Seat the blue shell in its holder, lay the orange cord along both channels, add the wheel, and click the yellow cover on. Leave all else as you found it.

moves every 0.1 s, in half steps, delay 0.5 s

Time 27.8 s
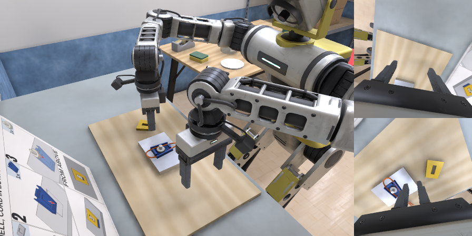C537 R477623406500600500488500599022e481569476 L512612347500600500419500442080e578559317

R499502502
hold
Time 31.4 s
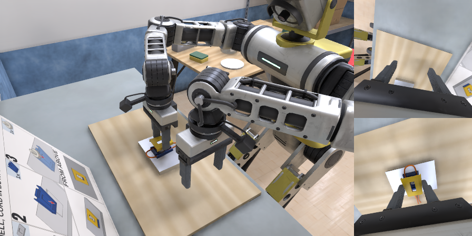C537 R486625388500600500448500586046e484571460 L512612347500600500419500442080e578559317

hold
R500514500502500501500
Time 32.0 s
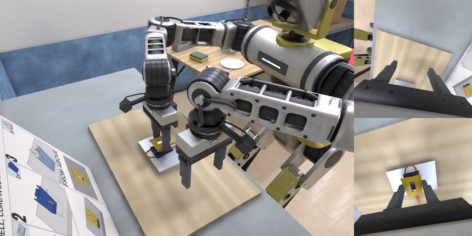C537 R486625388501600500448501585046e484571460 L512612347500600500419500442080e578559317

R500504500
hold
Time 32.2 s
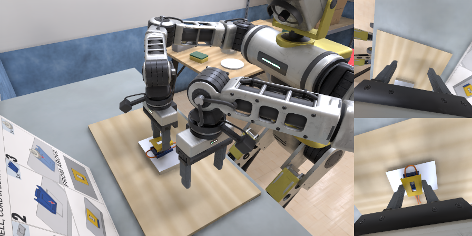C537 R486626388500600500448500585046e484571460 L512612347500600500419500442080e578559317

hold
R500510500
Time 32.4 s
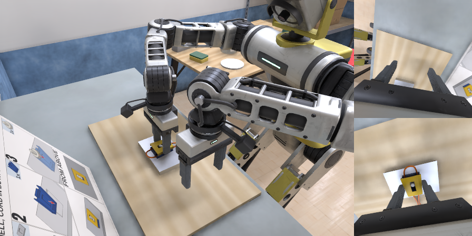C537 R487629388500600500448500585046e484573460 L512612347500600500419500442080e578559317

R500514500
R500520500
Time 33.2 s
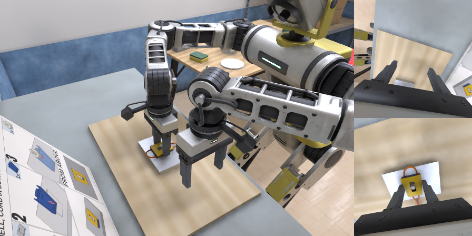C537 R486631388500600500448500586046e484574460 L512612347500600500419500442080e578559317

R502506501
hold
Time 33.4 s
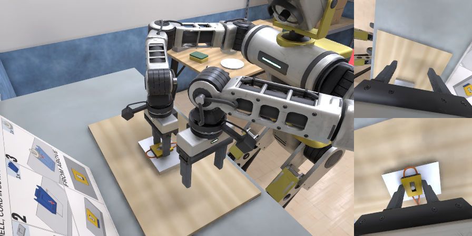C537 R486631388499600499448500586045e484574460 L512612347500600500419500442080e578559317

hold
R502506501501500498534
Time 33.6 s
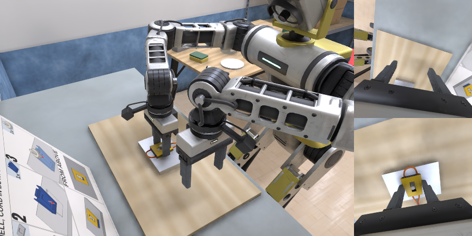C537 R486631388499600500448500586046e484574460 L512612347500600500419500442080e578559317

hold
hold
hold
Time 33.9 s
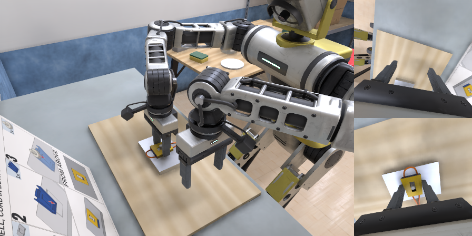C537 R486631388500600500448500586045e484574460 L512612347500600500419500442080e578559317

R500484500
R499460502
R491448516
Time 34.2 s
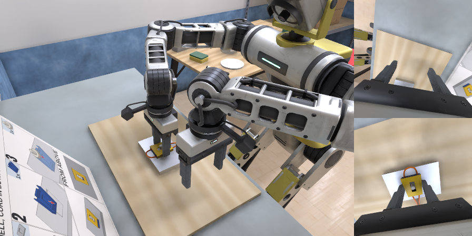C537 R486631388500600500448500586057e484574460 L512612347500600500419500442080e578559317

R474452542
R460460565
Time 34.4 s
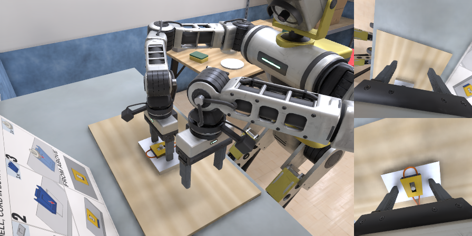C537 R487632388500600500448500586079e484574460 L512612347500600500419500442080e578559317

R454470578
R451476581e493488575
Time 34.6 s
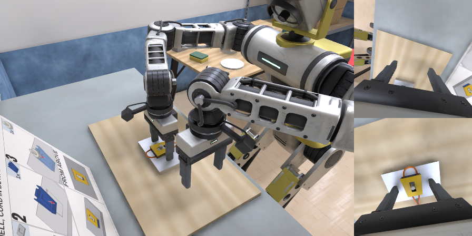C537 R487631388500600500448500586079e484574460 L512612347500600500419500442080e578559317

R450478583e497488575
R450478583e501494576
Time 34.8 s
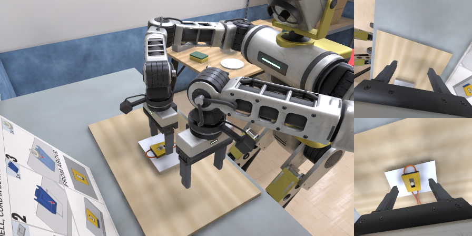C537 R486625389500600500448500586079e483571461 L512612347500600500419500442080e578559317

R451480579e504494566
R460482567e506498554
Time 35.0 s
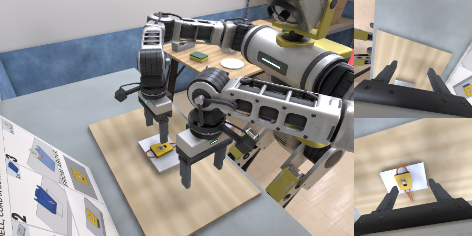C537 R481620396500600500448500586079e482569468 L512612347500600500419500442080e578559317

R472488548e505500537
R483492528
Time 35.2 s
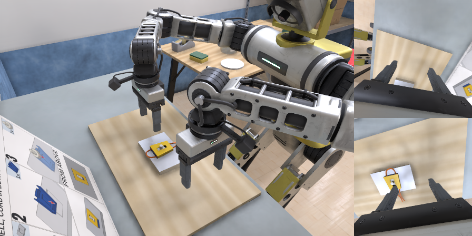C537 R478618403500600500448500586079e481568477 L512612347500600500419500442080e578559317

hold
hold
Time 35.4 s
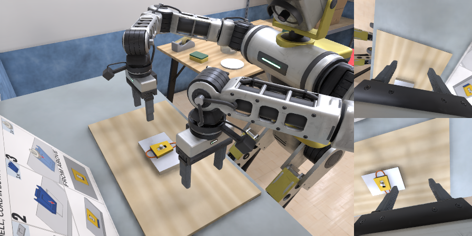C537 R471615414500600500448500586079e481567485 L512612347500600500419500442080e578559317

hold
hold
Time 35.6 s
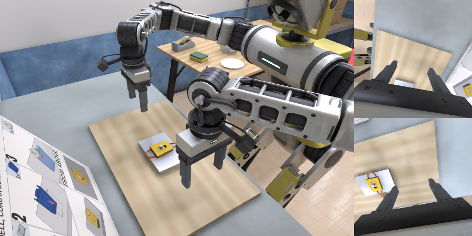C537 R466613422501600500448501586079e482567492 L512612347500600500419500442080e578559317

hold
hold
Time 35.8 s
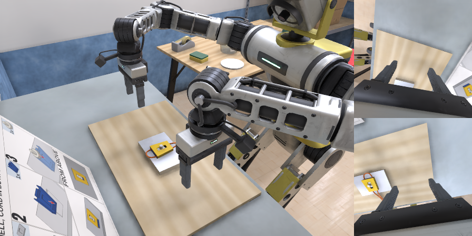C537 R464612425501600500448501586079e482567494 L512612347500600500419500442080e578559317

hold
hold
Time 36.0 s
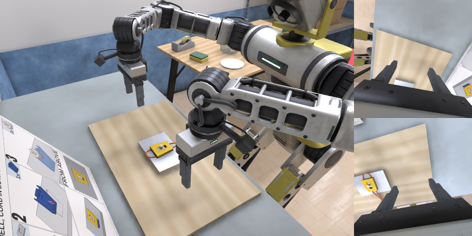C537 R464612425500600500448500586079e482567494 L512612347500600500419500442080e578559317

hold
hold
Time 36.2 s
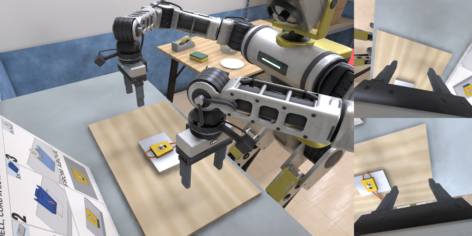C537 R464612425500600500448500586079e482567494 L512612347500600500419500442080e578559317

hold
hold
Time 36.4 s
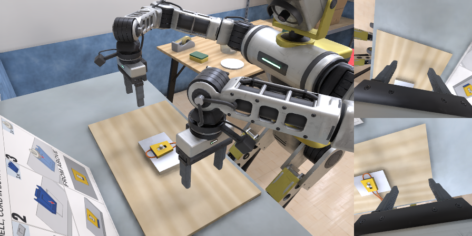C537 R464612425500600500448500586079e482567494 L512612347500600500419500442080e578559317

hold
hold
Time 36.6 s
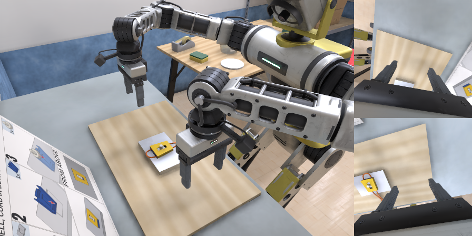C537 R464612425500600500448500586079e482567494 L512612347500600500419500442080e578559317

hold
hold
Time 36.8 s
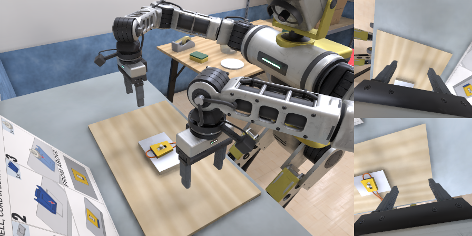C537 R464612425500600500448500586079e482567494 L512612347500600500419500442080e578559317

done
